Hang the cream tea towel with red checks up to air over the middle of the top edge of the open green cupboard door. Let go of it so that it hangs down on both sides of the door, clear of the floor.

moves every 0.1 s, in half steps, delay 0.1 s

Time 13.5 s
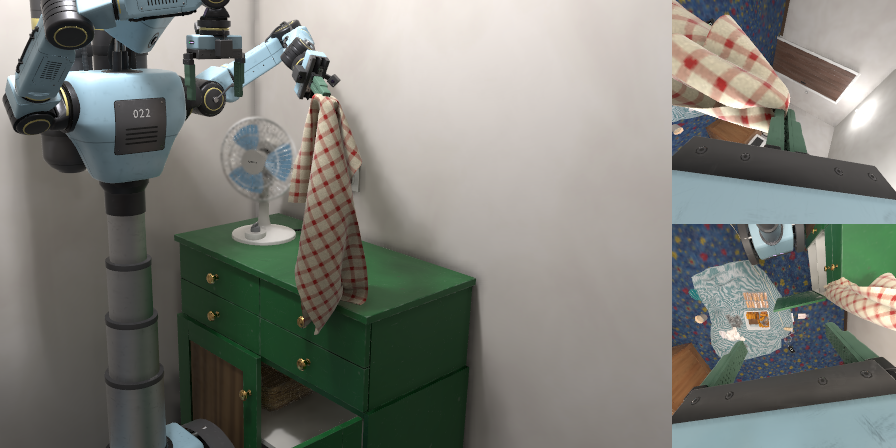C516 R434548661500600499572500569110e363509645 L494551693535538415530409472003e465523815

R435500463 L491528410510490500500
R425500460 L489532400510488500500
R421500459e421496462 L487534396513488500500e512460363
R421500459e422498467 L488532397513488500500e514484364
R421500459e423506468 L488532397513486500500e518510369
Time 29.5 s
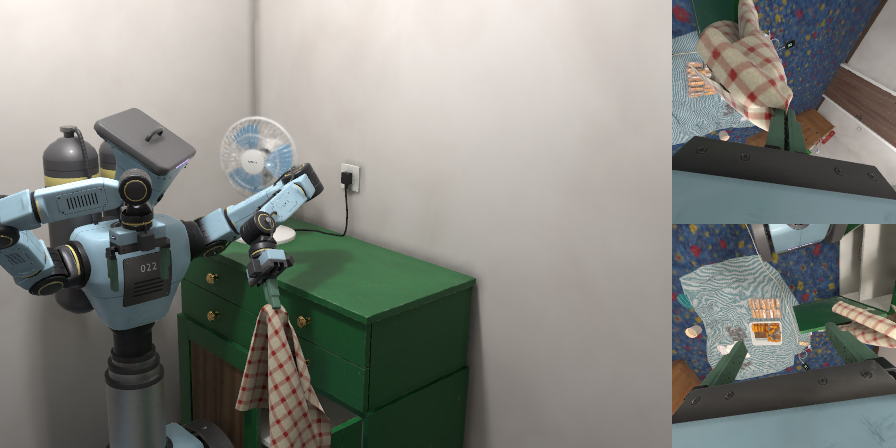C516 R395648640500600499572500569110e323611627 L466672664526572436554434448003e477619768

L430554575533488513500e486480489
L432562571532488514500e487486480
L432568571532488514500e491492473
L435572568532488514500e496496466
L440574565531490516500
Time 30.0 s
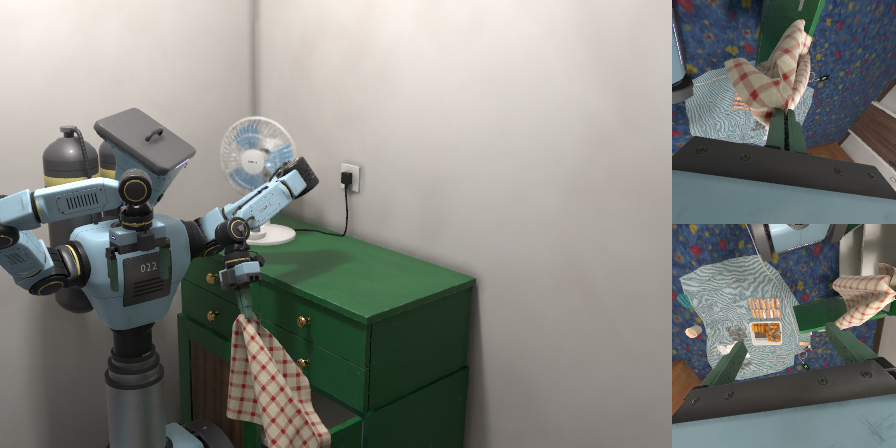C516 R394648640500600499572500569110e323611627 L449686682522589459566455439003e474614765

L447580555527496521500
L457582545523502523500
L470586532514506524500e531554483
L480588520508510526500e533562493
L495584504497508523500e530558500
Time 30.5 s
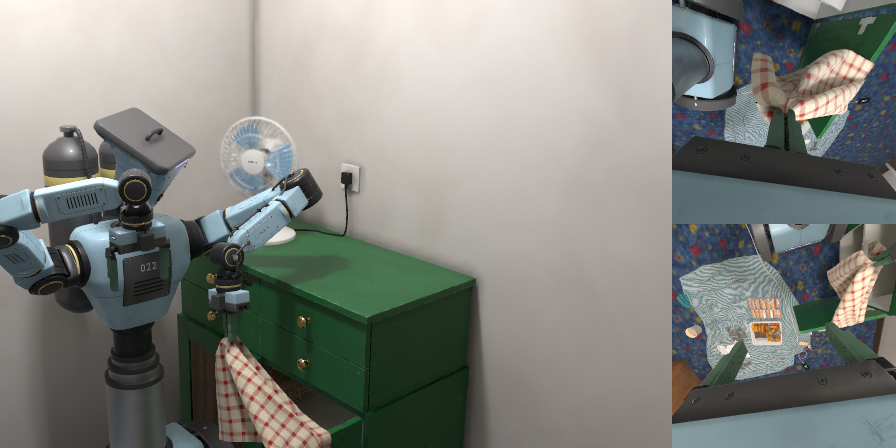C516 R394648640500600499572500569110e323611627 L435710696503598481572484433003e477621757

L510576487489506517500
L525562471480504513500
L538546461474502508500
L545528454475500503500
L546514450478498503500
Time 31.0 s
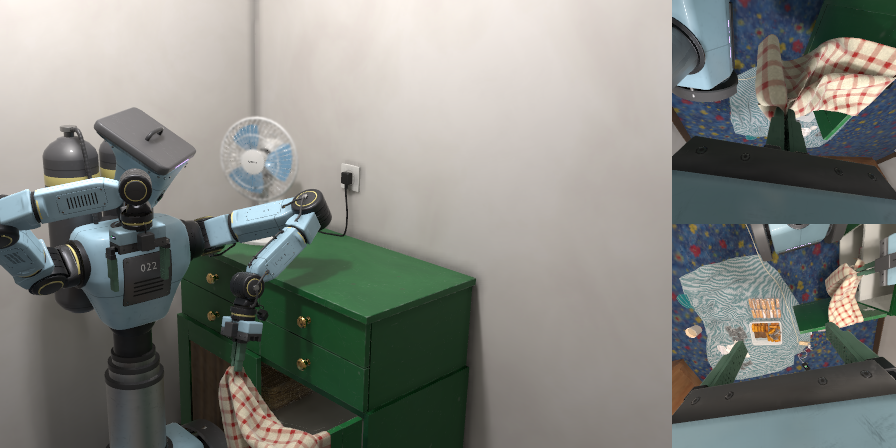C516 R395648640500600499572500569110e323611627 L441727690490594467571483432003e484636759

L546504450482498501500
L541500456484498501500e500502500
L529498469490498500500
L517496481493500499500
L507498491
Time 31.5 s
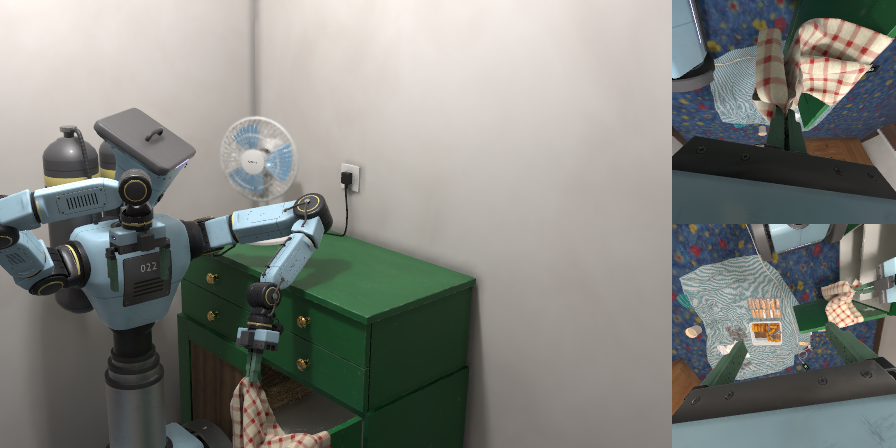C516 R394648640500600499572500569110e323611627 L451728679490588454572475435003e485640761

hold
L500500500
hold
hold
hold
